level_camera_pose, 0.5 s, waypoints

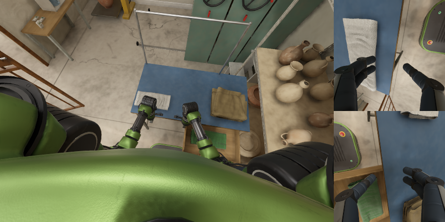R 138 912 282, 5 94 34, 15 -34 93, 59, tips 0 -39 146, 12 38 146, -12 37 146. L -105 913 321, 5 94 34, -15 34 -93, 60, tips 0 39 145, 12 -38 147, -12 -38 146. Base. Camera 1800, 0 93 35, 100 0 0
R534728321505594534515466593059t500500500i500500500m500500500 L474728330505594534485534407060t500500500i500500500m500500500 B500500500

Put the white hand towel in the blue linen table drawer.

R534728321505594534515466593060 L473728330505594534485534407060 B522621500
